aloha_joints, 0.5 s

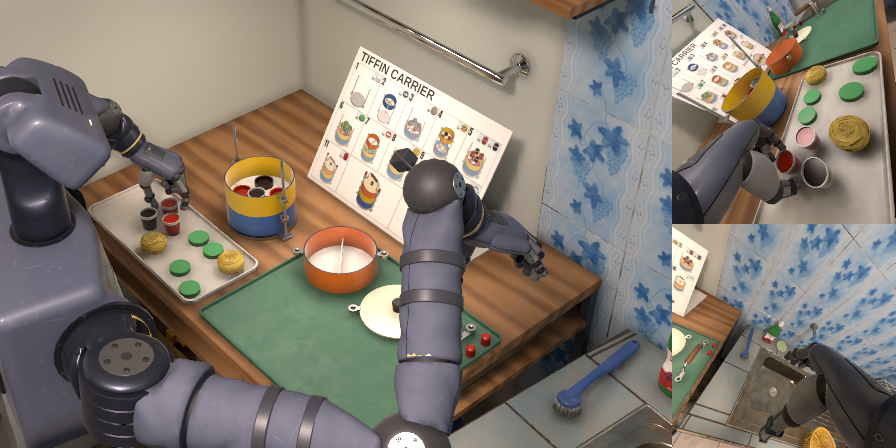R joints 84 46 -53 104 -117 99 -134, 569 -227 392, 0 0 -100, 100 0 0, 96, tips 15 -12 123, 21 106 124, 4 106 125, -13 107 122, -28 104 102. L joints 75 91 -116 76 156 -40 -95, 380 581 37, 3 -2 -100, -81 58 -4, 27, tips 15 -18 124, 15 -76 125, 6 -44 74, -10 -40 66, -22 -39 60. Torso joints 710. Base. Camera -93 -1064 1332, 36 69 -63, 88 -47 -1
[1.311, 1.597, -2.019, 1.320, 2.724, -0.707, -1.658, 0.28, 0.015, -0.018, 0.124, 0.015, -0.076, 0.125, 0.006, -0.044, 0.074, -0.010, -0.040, 0.066, -0.022, -0.039, 0.060, 1.471, 0.807, -0.926, 1.819, -2.036, 1.735, -2.334, 1.00, 0.015, -0.012, 0.123, 0.021, 0.106, 0.124, 0.004, 0.106, 0.125, -0.013, 0.107, 0.122, -0.028, 0.104, 0.102, 0.710, 0.000, 0.000, 0.000]

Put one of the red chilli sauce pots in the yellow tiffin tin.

[1.311, 1.599, -2.018, 1.324, 2.722, -0.704, -1.658, 0.20, 0.015, -0.023, 0.124, 0.015, -0.070, 0.125, 0.006, -0.044, 0.074, -0.010, -0.040, 0.066, -0.021, -0.039, 0.060, 1.471, 0.807, -0.926, 1.819, -2.036, 1.735, -2.334, 1.00, 0.015, -0.012, 0.123, 0.021, 0.106, 0.124, 0.004, 0.106, 0.125, -0.013, 0.107, 0.122, -0.028, 0.104, 0.102, 0.710, 0.000, 0.000, 0.000]
